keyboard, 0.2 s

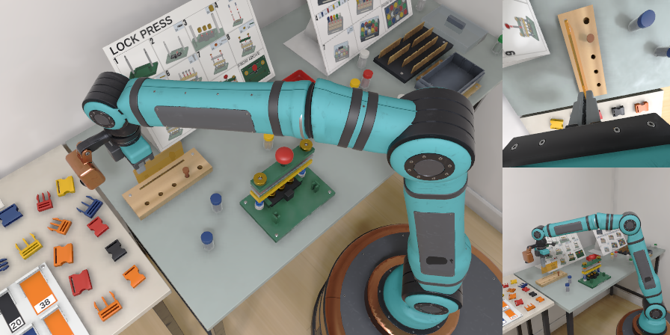R -255 823 525, 0 100 0, 65 1 -76, 3. Camera 949, 0 84 54, 100 0 0

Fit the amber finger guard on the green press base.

> d26 r7 s35 x3
